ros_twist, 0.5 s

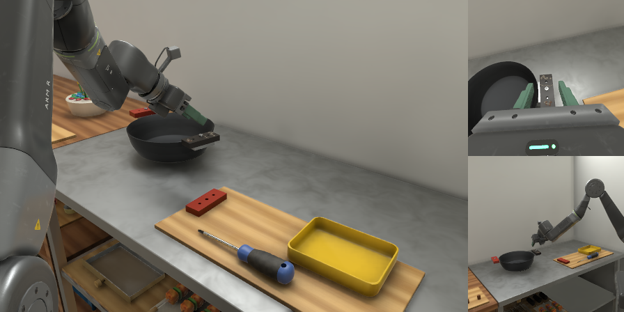R 174 661 1010, 57 49 -66, 66 -76 0, 51. Base. Camera 295 -232 1312, -2 91 -41, 100 3 1

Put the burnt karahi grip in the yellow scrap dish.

twist: {linear: {x: 0.022, y: 0.019, z: -0.074}, angular: {x: 0.00, y: 0.00, z: 0.00}}
gripper: {position: 0.051}
cmd_vel: {linear: {x: 0.000, y: 0.000}, angular: {z: 0.000}}
